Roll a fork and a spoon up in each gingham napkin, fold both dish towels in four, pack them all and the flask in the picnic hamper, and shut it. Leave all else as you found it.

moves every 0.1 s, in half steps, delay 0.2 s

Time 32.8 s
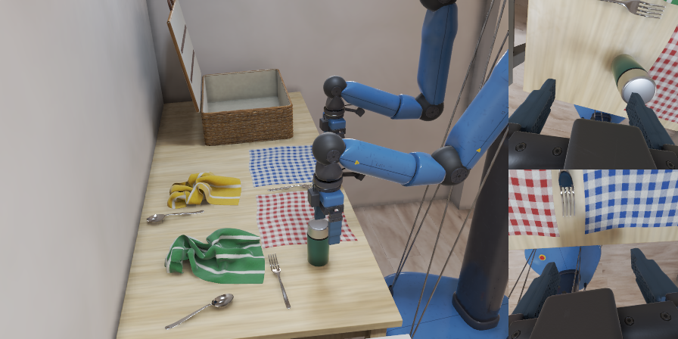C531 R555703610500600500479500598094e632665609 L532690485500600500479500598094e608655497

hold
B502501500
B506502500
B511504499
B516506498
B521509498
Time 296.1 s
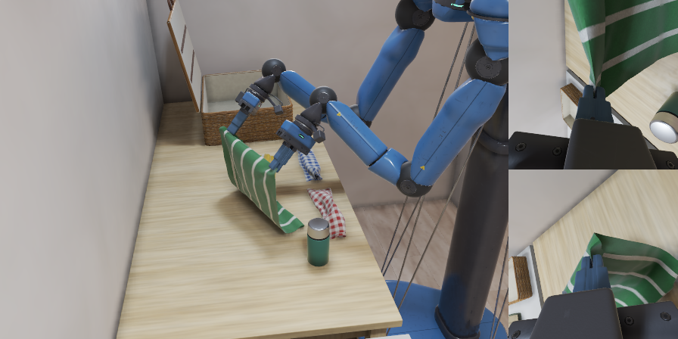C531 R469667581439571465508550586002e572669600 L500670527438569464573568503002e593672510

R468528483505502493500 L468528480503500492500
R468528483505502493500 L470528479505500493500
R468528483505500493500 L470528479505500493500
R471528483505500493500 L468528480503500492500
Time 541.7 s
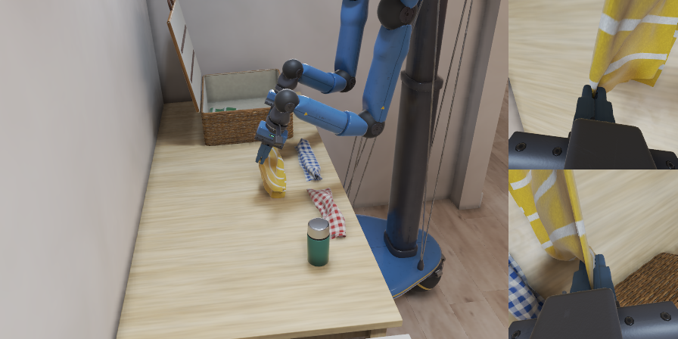C531 R498698650458590486410461519007e579677708 L489698588461592505591540489005e584676605

R457540507506498489500 L457540504498500491500
R457538507506498489500 L459540505498500491500
R456538505506498489500 L457538507499500490500
R454538507506500492500 L457536507499500490500
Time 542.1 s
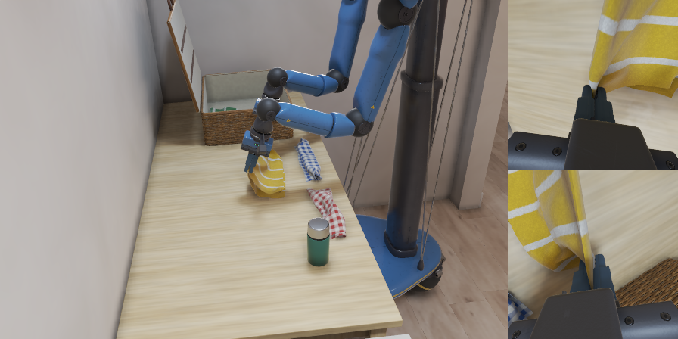C531 R489707652466594490407468516007e571675704 L480707589468595504594532489005e574674604

R456538505506500492500 L456536505499500493500
R456538505507500490500 L457538504499500493500
R459538505507500490500 L459538505499500493500
R459536505506498492500 L459536505499500493500
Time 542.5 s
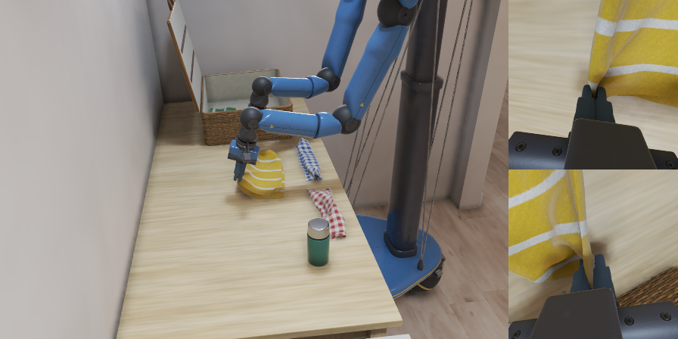C531 R479716653474596495404475514007e562672699 L470716590475597503596526488005e564670603

R462534505506498492500 L462534505499500493500
R466530504507500493500 L466530504499500493500
R473524503506500495500 L473524503499500496500
R481518503504500496500 L481518503499500496500
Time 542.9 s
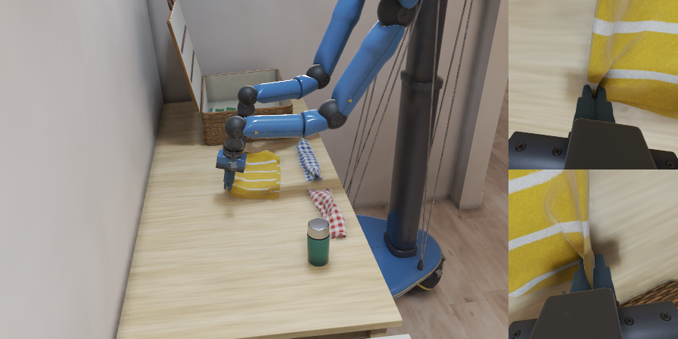C531 R470724654481598500403481512007e551667695 L461724591481598503597519488005e553665602

R491508502 L491508502
L497500500
R501498499
hold
